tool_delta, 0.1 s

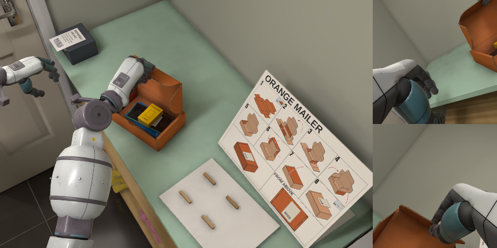R -116 912 843, 45 66 61, 40 -75 52, 0, tips 22 51 153, 25 71 155, 9 55 79. L -466 1034 907, 21 94 27, -59 34 -73, 45, tips 21 -25 153, 30 -90 154, 6 -91 155. Base. Camera 1932, 0 81 58, 100 0 0

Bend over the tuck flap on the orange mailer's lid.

R500498496502500500500t501510497i502488496m500500500 L500500500500500500499t500501500i500500500m500499500
